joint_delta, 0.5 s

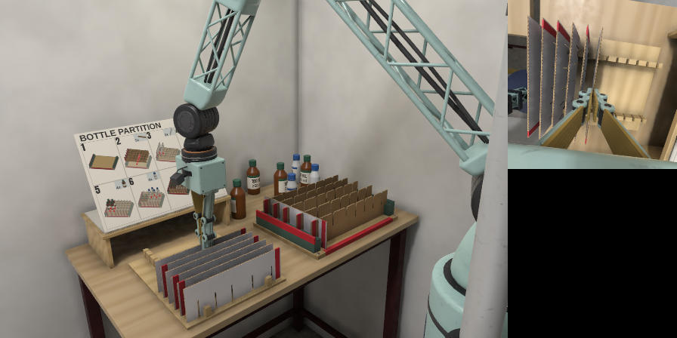R joints -24 37 117 0 27 -66, 648 275 101, 0 0 -100, 100 -1 0, 1. Torso joints 147. Camera -198 757 620, 75 -58 -31, -62 -78 -4

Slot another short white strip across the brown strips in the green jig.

R500466490499544501499
